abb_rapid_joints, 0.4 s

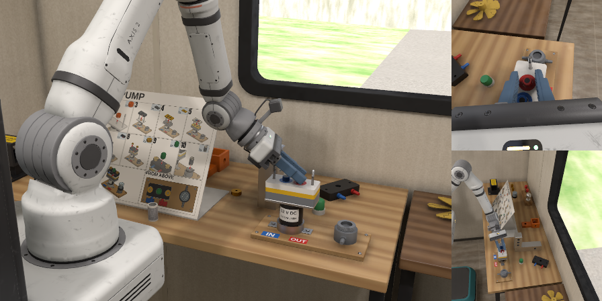R joints 11 32 128 -102 45 -24, 509 -241 147, 23 -74 -63, -95 -30 0, 25. Torso joints 597. Base. Camera -508 -542 566, 85 40 -33, 43 -90 1
MoveAbsJ [10.8,32.5,128.4,-101.8,44.5,-24.3], vmax, fine, tool0;
g_MoveTo 25.5;
Set_torso [596.6];
Set_base [0.0,0.0,0.0];

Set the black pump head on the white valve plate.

MoveAbsJ [7.9,29.1,130.1,-97.3,45.2,-26.9], vmax, fine, tool0;
g_MoveTo 65.5;
Set_base [-0.2,0.0,0.0];
